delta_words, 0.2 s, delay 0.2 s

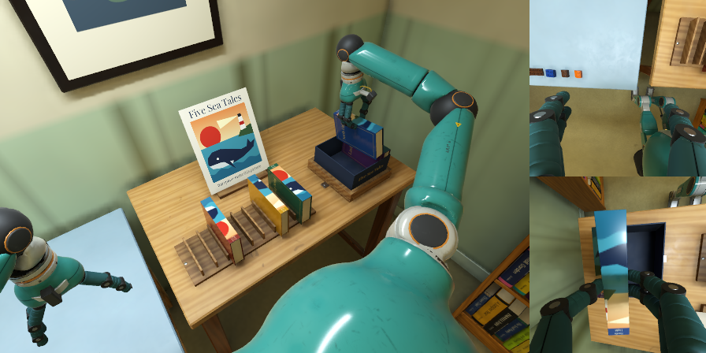R 260 563 809, 22 97 1, -80 19 -56, 28, tips 0 -26 145, 12 19 147, -12 19 146. L -361 543 224, 0 100 0, 83 0 56, 126, tips 0 75 145, 12 -74 147, -12 -74 147. Base. Camera 783, -4 70 71, 100 5 0

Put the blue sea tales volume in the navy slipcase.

R right 4 down 26 tipaway 2 tipleft 1 close 15t500525490i500480492m500481492 L near 1 B500500500
